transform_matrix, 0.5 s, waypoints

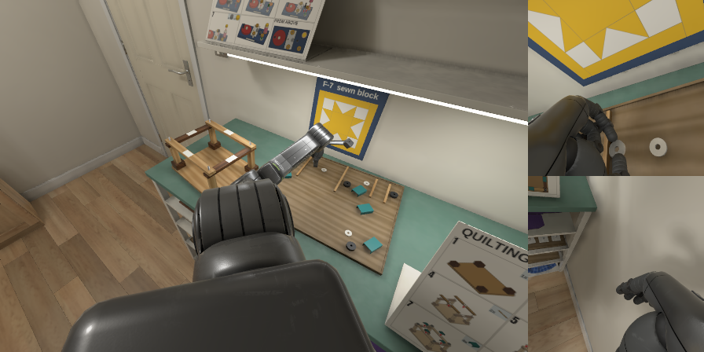R 277 -376 204, -25 4 -97, 95 -16 -26, 96, tips 15 -12 123, 21 106 124, 4 106 125, -13 107 122, -28 104 102. L 349 721 35, 0 1 -100, -37 -93 -1, 8, tips 18 -30 107, 18 -62 109, 6 -44 66, -10 -40 59, -21 -40 53. Base. Head 79 44. Camera 7 81 621, 14 71 -69, 98 -19 0
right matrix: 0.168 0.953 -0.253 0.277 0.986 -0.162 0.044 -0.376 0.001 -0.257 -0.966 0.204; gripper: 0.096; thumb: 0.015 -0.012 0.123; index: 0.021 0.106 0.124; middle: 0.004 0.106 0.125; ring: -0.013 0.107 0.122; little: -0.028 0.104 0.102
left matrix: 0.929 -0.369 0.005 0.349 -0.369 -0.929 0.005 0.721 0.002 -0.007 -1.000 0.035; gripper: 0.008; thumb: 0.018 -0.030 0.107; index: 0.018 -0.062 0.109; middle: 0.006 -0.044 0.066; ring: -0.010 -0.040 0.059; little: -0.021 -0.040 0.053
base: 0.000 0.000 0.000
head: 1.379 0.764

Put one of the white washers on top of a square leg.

right matrix: 0.168 0.953 -0.252 0.277 0.986 -0.163 0.042 -0.376 -0.001 -0.255 -0.967 0.204
left matrix: 0.958 -0.285 0.012 0.284 -0.286 -0.958 0.025 0.756 0.005 -0.028 -1.000 0.118; gripper: 0.000; thumb: 0.018 -0.032 0.105; index: 0.019 -0.057 0.106; middle: 0.006 -0.044 0.065; ring: -0.010 -0.043 0.057
